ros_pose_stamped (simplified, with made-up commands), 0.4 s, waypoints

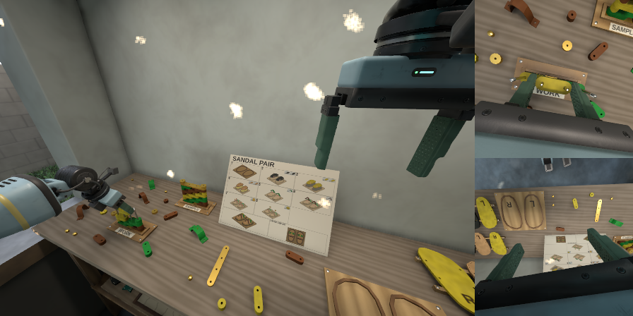R 412 -129 451, 0 0 -100, 0 100 0, 110. L 587 527 107, 39 -8 -92, -19 -98 0, 58. Base. Camera 194 15 549, 89 15 -43, 16 -99 0
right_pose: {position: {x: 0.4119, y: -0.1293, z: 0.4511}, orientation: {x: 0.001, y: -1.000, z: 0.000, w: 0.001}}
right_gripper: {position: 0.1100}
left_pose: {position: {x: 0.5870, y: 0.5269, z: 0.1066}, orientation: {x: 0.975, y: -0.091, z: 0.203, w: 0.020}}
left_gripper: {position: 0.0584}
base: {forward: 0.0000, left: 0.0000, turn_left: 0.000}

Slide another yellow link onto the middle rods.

right_pose: {position: {x: 0.4120, y: -0.1291, z: 0.4513}, orientation: {x: 0.000, y: -1.000, z: 0.000, w: 0.000}}
left_pose: {position: {x: 0.5871, y: 0.5271, z: 0.0758}, orientation: {x: 0.975, y: -0.091, z: 0.203, w: 0.019}}
left_gripper: {position: 0.0487}
base: {forward: 0.0000, left: 0.0001, turn_left: 0.000}
